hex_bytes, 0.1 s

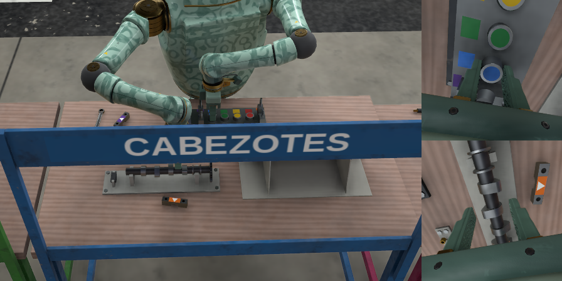R -91 1247 1176, -1 100 1, 4 1 -100, 48. L 18 1260 1403, 0 100 0, 4 0 -100, 29. Base. Camera 1359, 1 70 71, 100 -1 0

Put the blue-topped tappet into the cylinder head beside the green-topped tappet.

80080080080080080090F7FD80281A800800800C66800800800
